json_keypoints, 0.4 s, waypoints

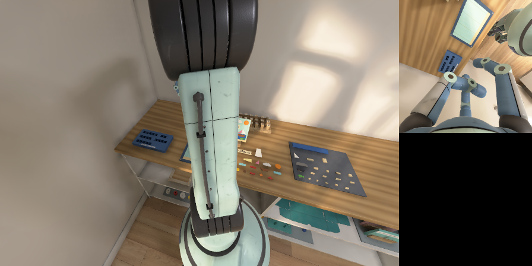R 188 -378 399, 0 0 -100, 0 100 0, 36, tips 0 28 102, 21 13 147, -21 13 147. Base. Head -73 46. Camera -8 133 728, 20 -67 -72, -96 -28 0
{"arm": {"points": [187.7, -378.3, 518.8, 188.0, -406.2, 398.7, 188.2, -350.1, 398.8], "thumb": [0.0, 28.5, 102.4], "index": [21.3, 12.6, 146.7], "middle": [-21.3, 12.7, 146.7]}, "base": [0.0, 0.0, 0.000], "head": [-1.283, 0.801]}

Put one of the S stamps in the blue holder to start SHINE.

{"arm": {"points": [130.3, -396.0, 488.8, 110.9, -416.4, 368.9, 133.9, -365.8, 369.5], "thumb": [0.0, 28.4, 101.7], "index": [21.7, 12.8, 146.9], "middle": [-21.7, 12.8, 146.9]}, "base": [-0.1, 0.0, 0.000], "head": [-1.281, 0.800]}
